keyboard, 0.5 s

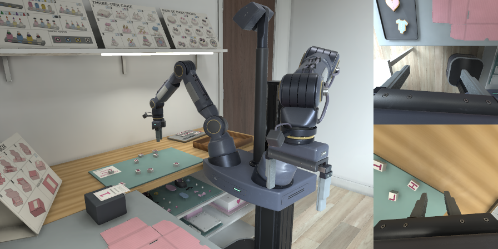R -188 457 1547, 0 100 0, 22 0 98, 36. L 225 287 516, 0 100 0, -58 0 82, 110. Base. Camera 1339, -1 23 97, 100 4 0

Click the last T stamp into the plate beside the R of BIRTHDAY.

R> a74 f14 s89 e20
